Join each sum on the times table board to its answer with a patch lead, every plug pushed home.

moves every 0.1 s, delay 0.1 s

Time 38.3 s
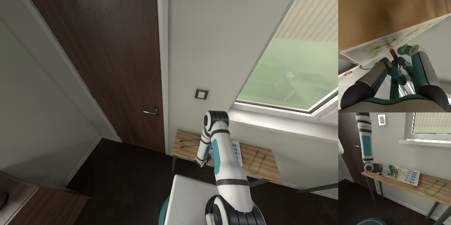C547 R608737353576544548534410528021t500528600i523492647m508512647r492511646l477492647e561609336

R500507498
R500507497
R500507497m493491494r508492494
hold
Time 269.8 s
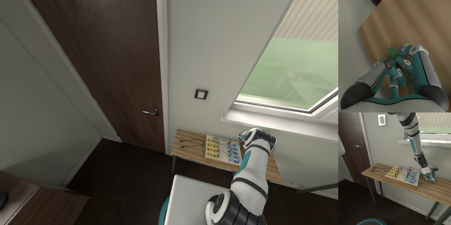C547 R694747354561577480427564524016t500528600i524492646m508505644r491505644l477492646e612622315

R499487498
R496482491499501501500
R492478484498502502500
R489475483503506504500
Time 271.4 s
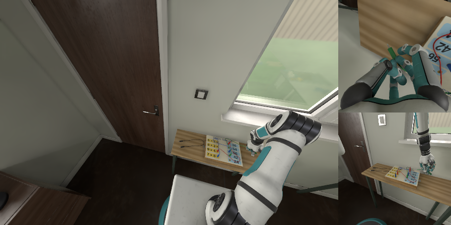C547 R673721348535594500445521581016t500528600i524492646m508505644r491505644l477492646e610578305

R482489502513512504500
R480489503514510504500
R478490504514508504500
R482492504511504503500
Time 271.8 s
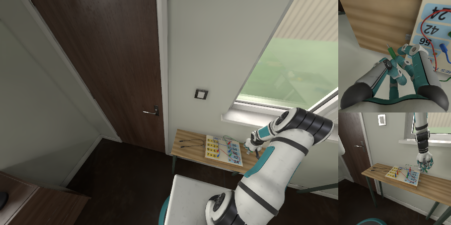C547 R665716350530594513459501591016t500528600i524492646m508505644r491505644l477492646e607570301

R486494503508500501500
R489496502506499500500
R489496502505498501500
R488497502506498502500
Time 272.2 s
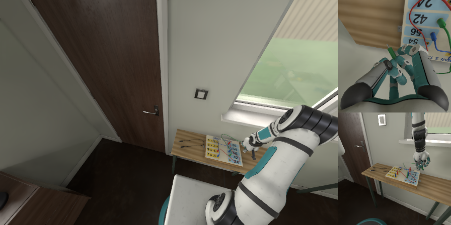C547 R660714352529593523460490591016t500527600i524492646m508505644r491505644l477492646e605567300

R488496502506498501500
R484495504509499501500
R474493508514499501500
R470493509516503502500
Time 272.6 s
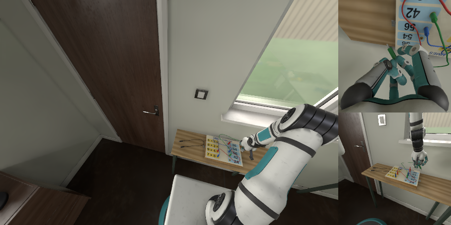C547 R654712354527590535458478588016t500528600i524492646m508505644r491505644l477492646e604564299

R473494509516508505500
R478496508514512507500
R480497508512514507500
R480498509512514507500
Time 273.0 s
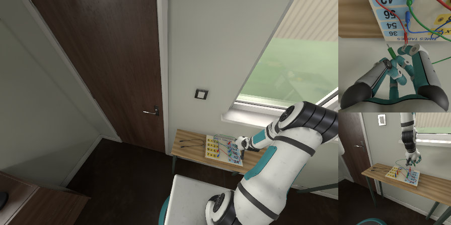C547 R643710359527582550472457586016t500528600i524492646m508505644r491505644l477492646e601563300

R480498508512514507500
R479499509512515507500
R479500509511515507500
R479501510511515506500
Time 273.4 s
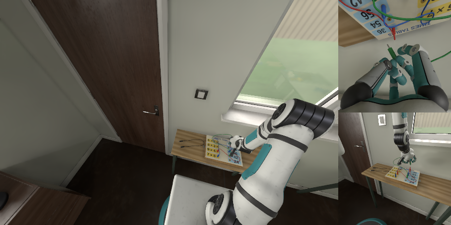C547 R634709364531576557497441580016t500528600i524492646m508505644r491505644l477492646e597564305

R479502510512515505500
R478503511512514505500
R478505511512514505500
R479507512513515504500
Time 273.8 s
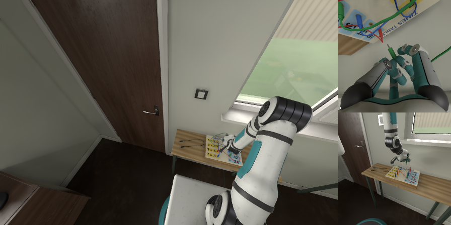C547 R625710369538569562518429568016t500528600i524492646m508505644r491506644l477492646e590568312

R479511513513515503500
R480519514510510502500
R483528514505504501500
R489529510501500501500
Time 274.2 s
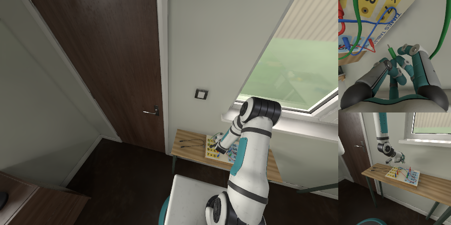C547 R617717375547560565532420551016t500527600i524492646m508505644r491506644l477492646e583580323

R496521504
R500511500
R500504499
R500501499
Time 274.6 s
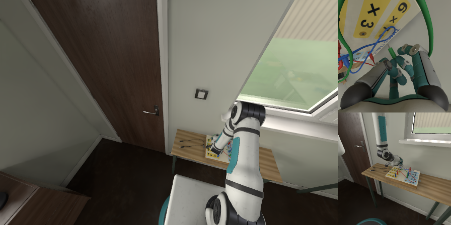C547 R615725377546561565532420551016t500528600i524492646m508505644r491506644l477492646e582586325

hold
hold
hold
hold
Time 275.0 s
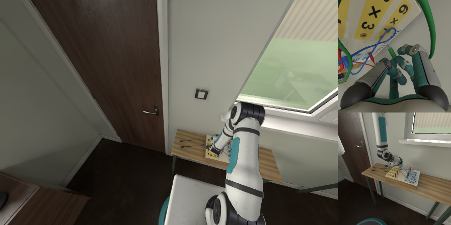C547 R615725377546561565532421551016t500527600i524492646m508505644r491506644l477492646e583586325

R501499499
R502499499
hold
hold
R500500498
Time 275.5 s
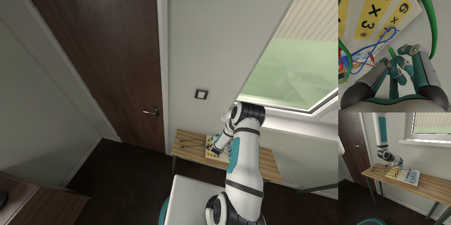C547 R615725377546561565532421551016t500528600i524492646m508505644r491506644l477492646e583586325

R501504496501500501500
R502509495502500502500
R503510495502500502500
R503509496
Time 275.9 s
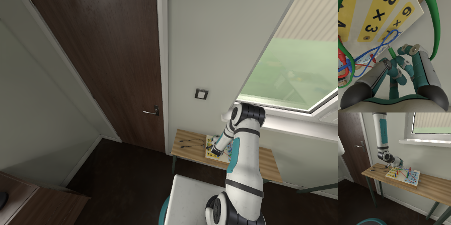C547 R616729376545560566534420550016t500528600i524492646m508505644r491506644l477492646e585589326

R502506498
R500504499
R500502499
hold
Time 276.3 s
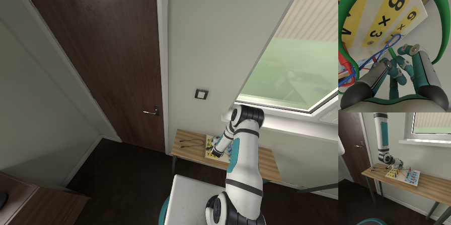C547 R616731375544560566534420550016t500528600i524492646m508505644r491506644l477492646e586592326

hold
hold
R500500499
R499501500
R499502500
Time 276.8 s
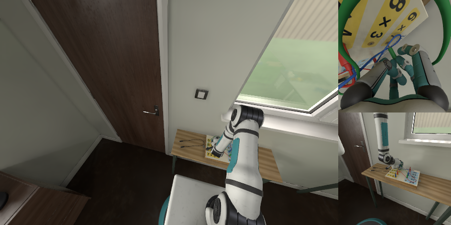C547 R616731376544560566534420550016t500528600i524492646m508505644r491506644l477492646e586592327

R500502499
R500502499
R500502498
R500502498
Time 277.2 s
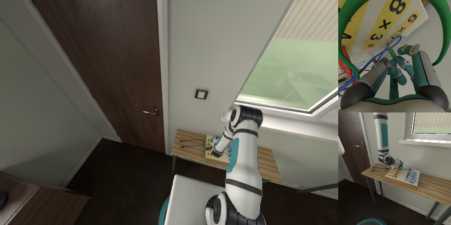C547 R616732376545560566534420549016t500528600i524492646m508506644r492507645l477492646e586593327

hold
hold
R500499499
R500497498
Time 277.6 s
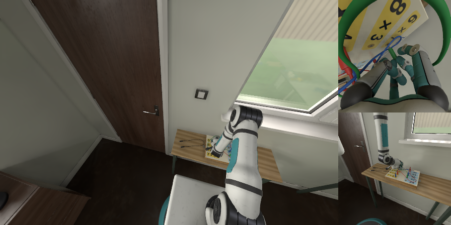C547 R616732376545560566534420549017t500528600i524492646m508506644r492507645l477492646e586593327

hold
R499498497
R499499498
R500500499
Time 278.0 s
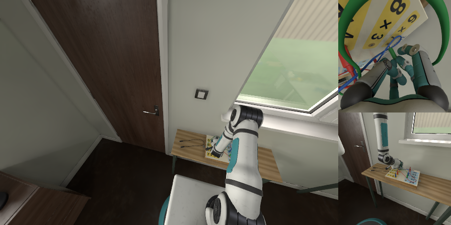C547 R616732375544560566534420550016t500527600i524492646m508506644r492507645l477492646e585592327

R500501499
R500501499
R500501499
R500501499
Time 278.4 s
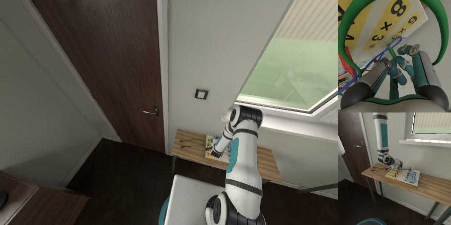C547 R616732375544560566534420550016t500528600i524492646m508506644r492507645l477492646e585593327

hold
hold
hold
R501500499
hold
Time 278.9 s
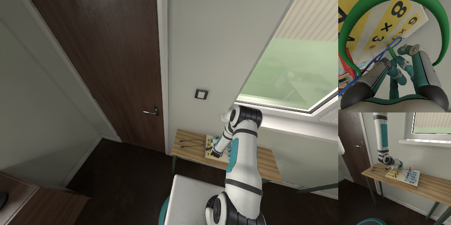C547 R616733375545560566534420550016t500528600i524492646m508506644r492507645l477492646e585593327

R501501499
hold
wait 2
R500501498
R500503498
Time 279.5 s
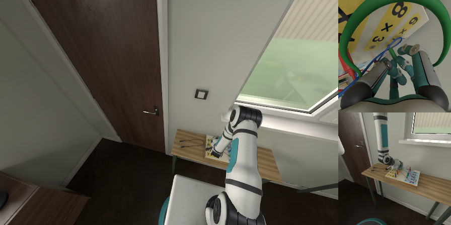C547 R616733375545560566534420550017t500528600i524492646m508506644r492507645l477492646e586594327

R500504498
R500504498
R500503498
hold
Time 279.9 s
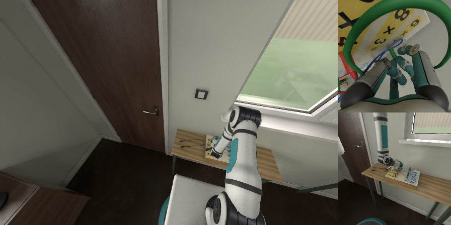C547 R616734375545560566534420549017t500528600i524492646m508507644r492507645l477492646e586595328

hold
hold
R500504497
R499507496
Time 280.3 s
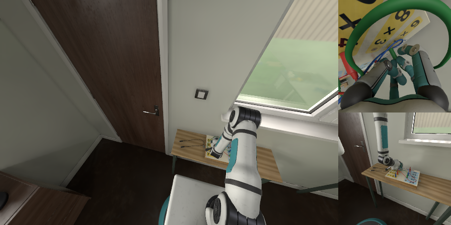C547 R616734375545560567534420549018t500528600i524492646m508508645r492508645l477492646e586595328

R499508495
R499509495m492494495r508495495
R499510496m492492494r507493495
R499510496m492490493
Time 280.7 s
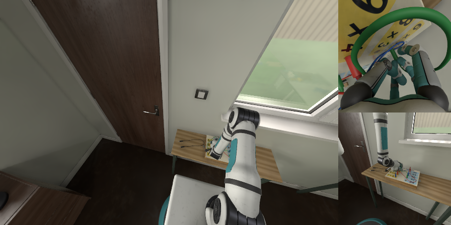C547 R615736374545559567533419549022t500528600i524492646m509512646r492512646l477492646e586597329

R500510496m492493494r507493495
R500510495
R499510495
hold
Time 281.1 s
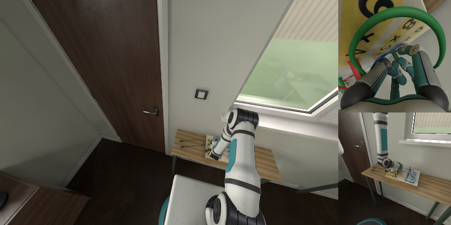C547 R615737374545559567533419548026t500527600i524492646m509515647r492515647l477493646e586599329

hold
R500508496
R500505497
R501500499
R502496501
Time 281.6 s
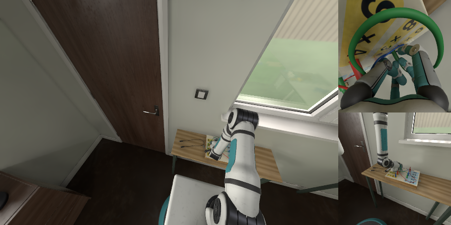C547 R615737374545559567533419549024t500528600i524492646m509514647r492514647l477493646e586598329

R502494502
R502495500m492495495r507495496
R501497499m493499497r506499497
Rr506501499
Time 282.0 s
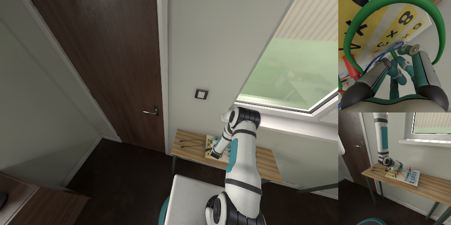C547 R615736374544560566534420550018t500527600i524492646m508508645r492508645l477492646e586596328

Rm493500498
Rm504506500r496506500
hold
Rm505505500r495505500
Rm505506500r495506500
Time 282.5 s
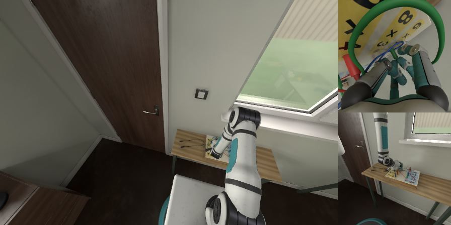C547 R616735374544560566534420550024t500528600i524492646m511513644r490512644l477492646e586596328

Rm501502501r499503501
Rm499501501r501501501
Rm497499502r502499502
hold
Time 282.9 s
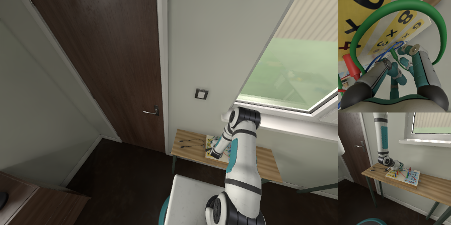C547 R616735374544560566534420550029t500528600i524492646m512516646r488515646l477492646e586596328

hold
Rr501500500
hold
hold
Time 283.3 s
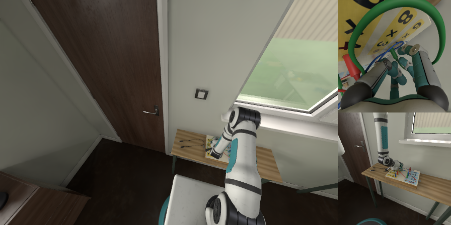C547 R615735374544560566534420550027t500528600i524492646m511515646r489515647l477492646e586596328

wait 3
R500499499
hold
hold
R500499499
hold
R500498498
R498496496
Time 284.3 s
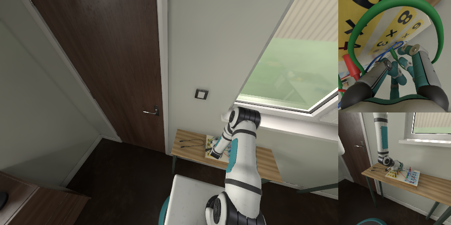C547 R615735374544560566534420550027t500528600i524492646m511515646r489515647l477492646e586595328

R496492493
R494485490
R492478489
R489468490500499500500
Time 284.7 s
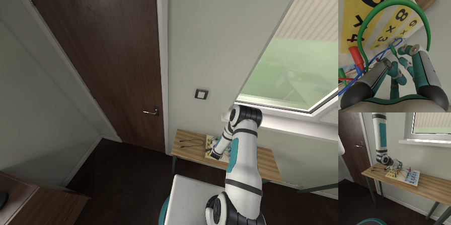C547 R613729371544560566534420550027t500528600i524492646m511515646r489515647l477492646e584590326

R483460493501497500500
R469457497501493500500
R454460500500491501500
R444469504495498510500
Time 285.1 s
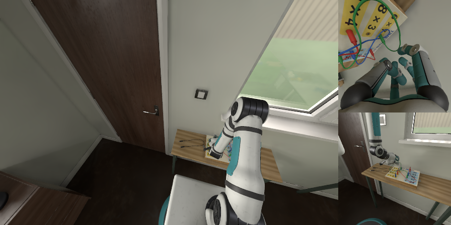C547 R599712370538560570530420552027t500528600i524492646m511515646r489515647l477492646e574573321

R440479507488506520500
R444489508485513527500
R451497508484517529500
R466501506485513524500
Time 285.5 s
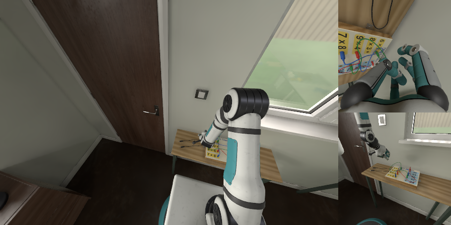C547 R576708373523583551563447557027t500528600i524492646m511515646r490515647l477492646e560558313

R479502504488506516500
R486503503491503512500
R487503502491502511500
R486503503491501511500
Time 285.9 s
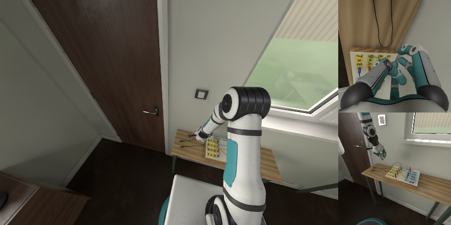C547 R567709374509593537575470559027t500528600i524492646m511515646r489515647l477492646e559557312

R484504504490502512500
R480509504485504517500
R477513505480506522500
R477516506480511524500
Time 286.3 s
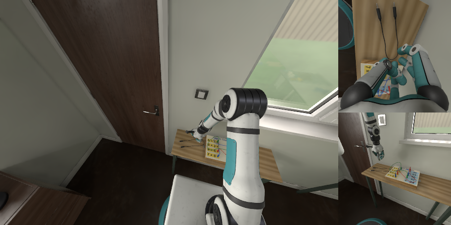C547 R557714375487598516582502557027t500528600i524492646m511515646r489515647l477492646e562562317

R480518505481515525500
R482521504481517525500
R485526504481516525500
R488532503482515524500
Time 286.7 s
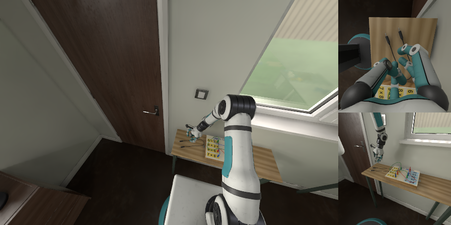C547 R548723377454589496584545531027t500527600i524492646m511515646r489515647l477492646e568580326

R491534502485513520500
R495527500491508512500
R498518499497503506500
R500509499
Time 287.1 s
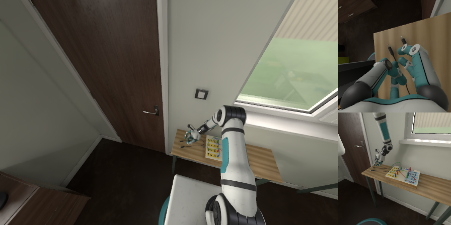C547 R545734377437577490576564512027t500528600i524492646m511515646r489515647l477492646e573598332

R501504499
R501500499500500500500
hold
hold
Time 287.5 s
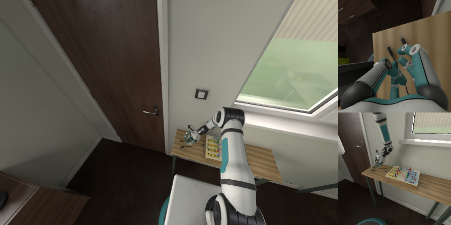C547 R545735377437577489576564512027t500527600i524492646m511515646r489515647l477492646e574600332

hold
R493505491
R486511483499500500500
R485516481500500500500
R488517484
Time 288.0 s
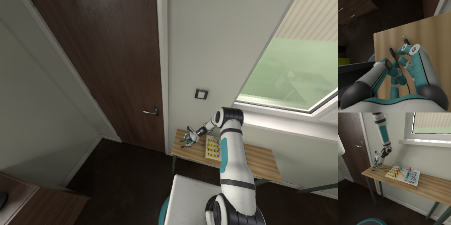C547 R541739373437577489576564512027t500528600i524492646m511515646r489515647l477492646e571601333

R493516489
R496512494
R499509497
R500507498
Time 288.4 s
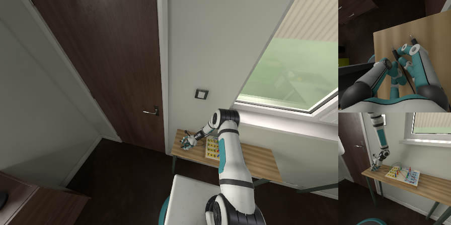C547 R538745369437577489576564512027t500528600i524492646m511515646r489515647l477492646e570605334

R501506499
R501504500
hold
R500501498m501502501r500503501
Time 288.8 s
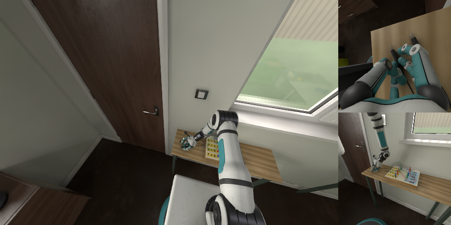C547 R538747370437577489576564512025t500528600i524492646m510513646r489513646l477492646e570607334

Rm501504502r500504502
Rm501506503r500506502
Rm494495499r506496499
Rm493493496r508493496
Rm493494496
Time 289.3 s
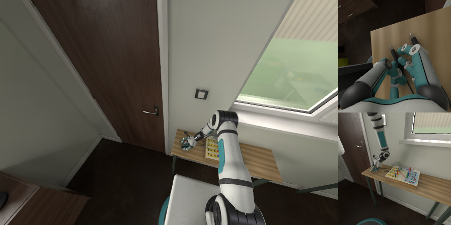C547 R538748370437577490576564512023t500528600i524492646m509512646r491512646l477492646e570607334

Rm494498498r506497497
Rm495501500r505501500
hold
Rm495500499r505500499
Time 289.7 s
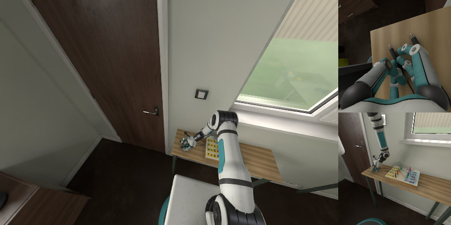C547 R538748369437577489576564512020t500528600i524492646m509510646r491509646l477492646e570607334

Rm494499498
hold
hold
Rm490489491r510489491
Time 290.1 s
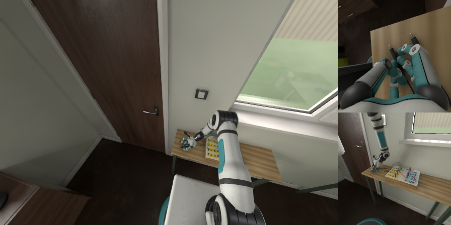C547 R538748369437577489576564512020t500528600i524492646m509509646r492509646l477492646e570607334

hold
Rm490492492r509492492
Rm492500497r508499497
Rm492502499r508501499
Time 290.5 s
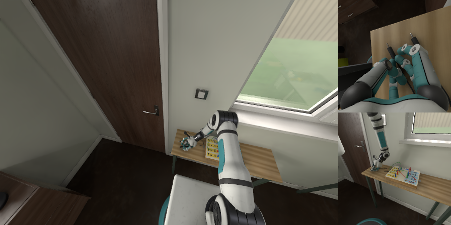C547 R538748369437577489576564512014t500528600i524492646m508502642r492502642l477492646e570607334

hold
hold
hold
hold
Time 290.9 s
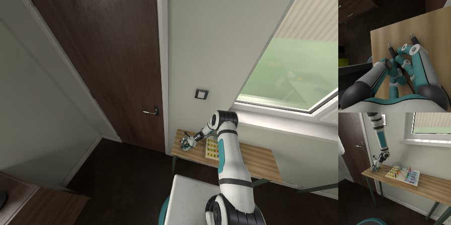C547 R538748369437577489576564512015t500528600i524492646m509505644r492504644l477492646e570607334

R501497499
R501494499
R500491499
R501487499
R504478498501500499500
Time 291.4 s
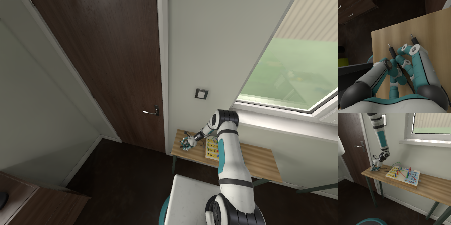C547 R538745369437577489576564512015t500527600i524492646m509505644r492504644l477492646e570604333

R509470496502500498500
R515465493505497493500
R520465490507493489500
R523468489509491487500
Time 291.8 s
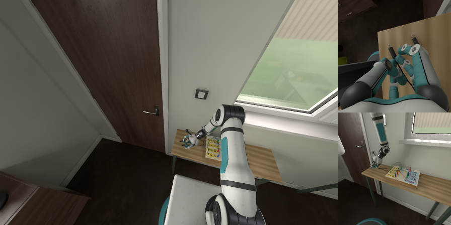C547 R543733367443582492580558518015t500528600i524492646m509505644r492504644l477492646e571587329

R525473488509491486500
R526476488509491485500
R527479488509490485500
R527482488508490486500
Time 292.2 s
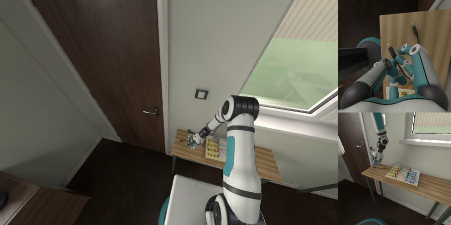C547 R554722363462592498586537535015t500528600i524492646m509505644r492504644l477492646e570570321

R527484488508490486500
R528486488509490486500
R528487487509490486500
R530488485509492485500
